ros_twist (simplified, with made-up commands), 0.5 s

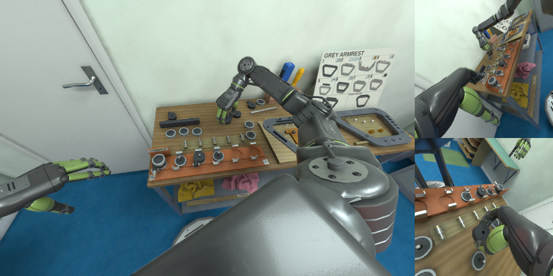R 446 -352 100, -2 -1 -100, -18 98 -1, 39, tips 15 19 124, 24 72 125, 6 74 125, -10 43 56, -22 42 51. L 335 170 196, 10 -29 -95, -33 89 -31, 96, tips 15 12 123, 21 -106 124, 4 -106 125, -13 -107 122, -28 -104 102. Base. Head -30 52. Camera 87 -38 554, 53 -31 -79, -50 -87 0

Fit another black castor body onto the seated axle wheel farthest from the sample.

right_twist: {linear: {x: -0.079, y: 0.079, z: 0.006}, angular: {x: 0.01, y: 0.00, z: 1.29}}
right_gripper: {position: 0.025}
right_thumb: {thumb_x: 0.000, thumb_y: 0.000, thumb_z: 0.000}
right_index: {index_x: 0.000, index_y: 0.000, index_z: 0.000}
right_middle: {middle_x: 0.000, middle_y: 0.000, middle_z: 0.000}
right_ring: {ring_x: 0.000, ring_y: 0.000, ring_z: 0.000}
right_little: {little_x: 0.000, little_y: 0.000, little_z: 0.000}
left_twist: {linear: {x: 0.000, y: 0.001, z: 0.000}, angular: {x: 0.00, y: 0.00, z: 0.00}}
left_gripper: {position: 0.096}
left_thumb: {thumb_x: 0.000, thumb_y: 0.000, thumb_z: 0.000}
left_index: {index_x: 0.000, index_y: 0.000, index_z: 0.000}
left_middle: {middle_x: 0.000, middle_y: 0.000, middle_z: 0.000}
left_ring: {ring_x: 0.000, ring_y: 0.000, ring_z: 0.000}
left_little: {little_x: 0.000, little_y: 0.000, little_z: 0.000}
cmd_vel: {linear: {x: 0.000, y: 0.000}, angular: {z: 0.000}}
head: {pan: 0.00, tilt: 0.00}
